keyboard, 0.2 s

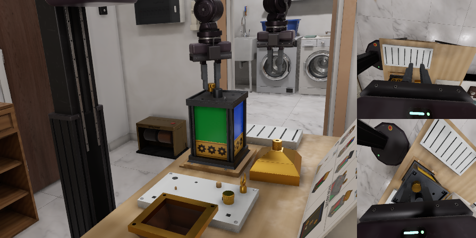R 84 183 917, 0 100 0, 98 0 20, 24. L 310 169 1054, 0 100 0, 88 0 -47, 18. Base. Camera 376, -2 29 96, 100 6 0

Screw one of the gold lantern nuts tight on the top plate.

R> a1 f4 x24
